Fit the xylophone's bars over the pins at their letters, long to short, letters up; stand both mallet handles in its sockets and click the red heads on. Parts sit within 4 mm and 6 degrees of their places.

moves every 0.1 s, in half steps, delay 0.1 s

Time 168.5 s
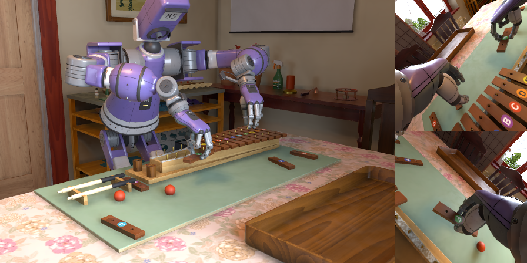C513 R499585549500600499588500452023t515528624i523567625m507566625r490543556e404523572 L544572596500600500469500595035t515479624i524428625m506428625r490460566e564518690

R499484538502464501500
R498486539502464501500
R500492540500464500500
R500496540500462500500
R498496539500464500500
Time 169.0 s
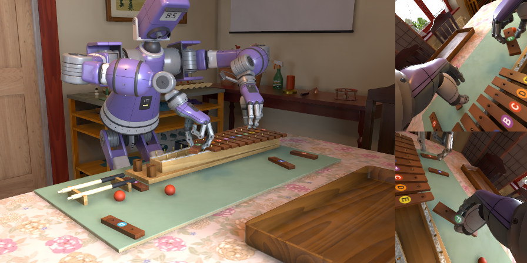C513 R499581560500600499599500485023t515528624i523567625m507566625r490543556e402524572 L544572596500600500469500595035t515479624i524428625m506428625r490460566e564518690

R497498541502464501500
R500498540502464501500
R500498540500464500500e506502499
R500498540500464500500e506502499
R499496542500462500500e510506499
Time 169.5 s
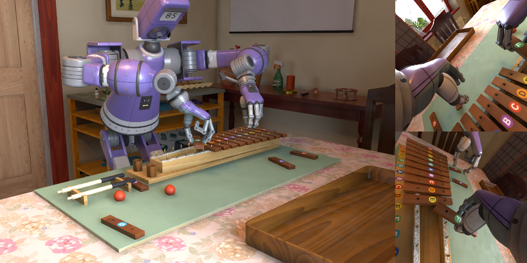C513 R498581571500600499598501519023t515528624i523567625m507566625r490543556e402526572 L544573596500600500469500595035t515479624i524428625m506428625r490460566e564519690

R500496540500464500500e514508500
R500498540500464500500e514508500
R499500542502464501500e517508499
R498500539502464501500e514508500
R500508533500466500500e519510500
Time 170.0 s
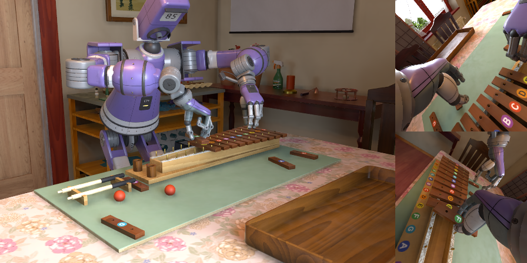C513 R498580582500600499586501551023t515528624i523567625m507566625r490543556e406528572 L544572596500600500469500595035t515479624i524428625m506428625r490460566e564519690

R500516526500468500500
R500520514500478500500
R501520506502486501500
R500514500
hold
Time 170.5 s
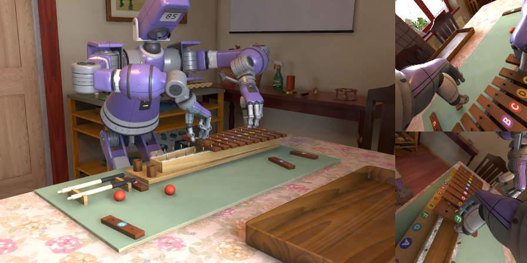C513 R498584587500600500573500569023t515528624i523567625m507566625r490543556e410531572 L544572596500600500469500595035t515479624i524428625m506428625r490460566e564519690

hold
hold
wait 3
R498500499498500499500
R496500495495500497500
R497504493495498497500
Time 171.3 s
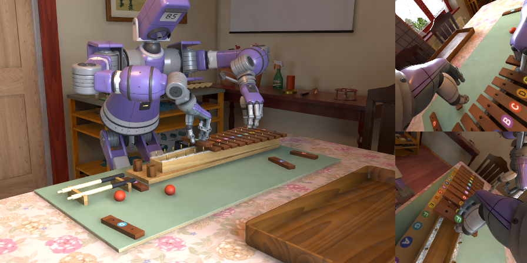C513 R498585586501600498573501569023t515528624i523567625m507566625r490543556e409531572 L544572596500600500469500595035t515479624i524428625m506428625r490460566e564519690

R498508496
R500510500
R500512500
R500510500
R500506500
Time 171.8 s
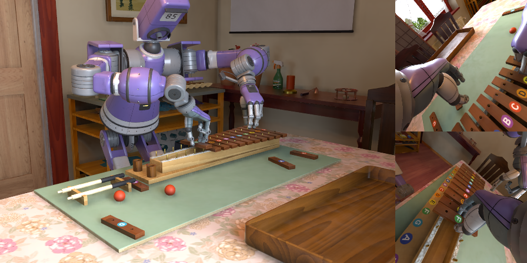C513 R498587586501600497572501569023t515528624i523567625m507566625r490543556e409532572 L544572596500600500469500595035t515479624i524428625m506428625r490460566e564519690

hold
hold
Rt500511497m499494498
Rt500505499i500497499m500497499
R500502500t501500500i500501500m501500500
Rt500499500m500501500
